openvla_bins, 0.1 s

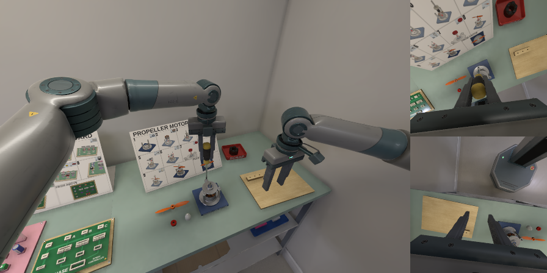R 250 174 589, 0 82 57, -93 21 -30, 56. L 6 76 648, 0 82 57, 100 -6 8, 29. Base. Camera 667, 0 -82 -57

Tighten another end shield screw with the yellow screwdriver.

128 128 128 128 128 128 111 128 129 128 128 92 104 37 128 128 128
